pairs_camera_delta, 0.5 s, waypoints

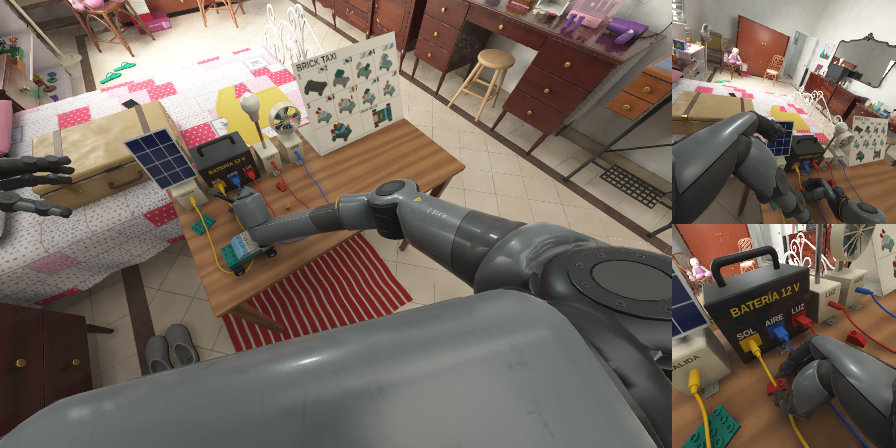R -326 -55 749, -68 34 64, 24 -73 64, 2, tips 17 33 122, 25 60 123, 6 44 69, -13 41 61. L -473 -63 395, 70 -6 71, 51 74 -44, 96, tips 17 13 122, 29 -106 123, 6 -107 125, -18 -107 121. Camera 634, 0 -50 -86

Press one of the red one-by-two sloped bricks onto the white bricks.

R: position x=+13 y=-2 z=+0 rotation rx=+0.0 ry=-1.6 rz=-2.8 grip=-2 thumb thumb_x=+1 thumb_y=+8 thumb_z=-2 index index_x=-1 index_y=-8 index_z=-3 middle middle_x=+0 middle_y=+0 middle_z=-4 ring ring_x=+0 ring_y=+1 ring_z=-4 | L: thumb thumb_x=+0 thumb_y=+0 thumb_z=+0 middle middle_x=+0 middle_y=+0 middle_z=+0 ring ring_x=+0 ring_y=+0 ring_z=+0
